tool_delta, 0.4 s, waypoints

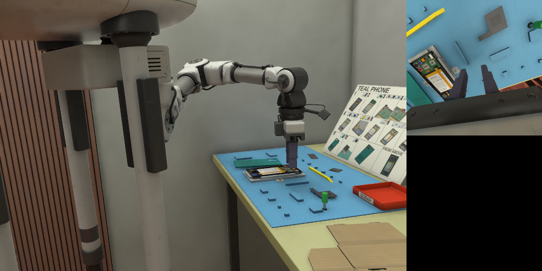R 230 265 857, 0 100 4, -8 4 -100, 29. Base. Camera 346, -1 20 98, 100 6 0

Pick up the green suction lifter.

R541609484497501526500 B500500500
